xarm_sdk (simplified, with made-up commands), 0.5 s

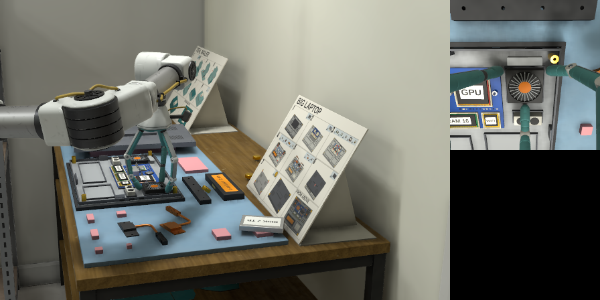R 576 -149 41, 1 0 -100, -53 -85 0, 70, tips 0 -42 199, 37 20 199, -35 20 199. Base. Camera 255 -1649 553, 31 91 -27, 95 -32 1
arm.set_servo_cartesian([576.5, -148.8, 41.4, -179.8, -0.3, -31.9])
arm.set_gripper_position(341)
arm.move_thumb(0.0, -42.2, 199.1)
arm.move_index(36.5, 20.2, 199.5)
arm.move_middle(-35.2, 20.4, 199.0)
base.move(0.0, 0.0, 0.0)

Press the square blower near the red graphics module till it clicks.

arm.set_servo_cartesian([573.4, -148.8, 56.1, -179.8, -0.4, -31.9])
arm.set_gripper_position(174)
arm.move_thumb(0.0, -23.6, 199.1)
arm.move_index(19.5, 10.9, 199.6)
arm.move_middle(-19.2, 10.9, 199.1)
base.move(0.1, 0.0, 0.0)
